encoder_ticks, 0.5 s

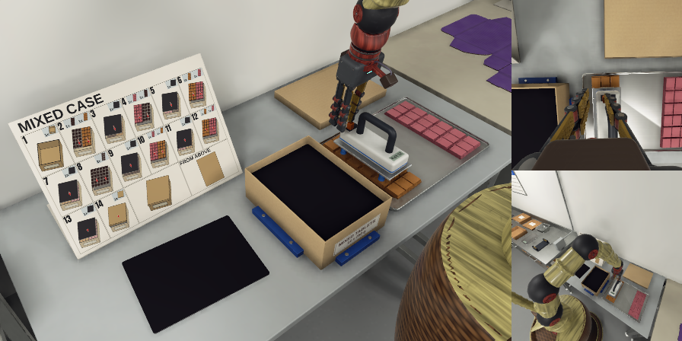R joints 17 18 41 92 6 21 -23, 567 -149 118, 13 0 -99, 2 -100 1, 32. Torso joints 367. Base. Camera -6 545 778, 58 -43 -69, -60 -80 -1
2237,2255,2520,3092,2111,2289,1786,32,367,0,0,2048

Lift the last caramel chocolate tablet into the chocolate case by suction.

2276,2227,2511,3114,2098,2331,1759,32,367,0,0,2048
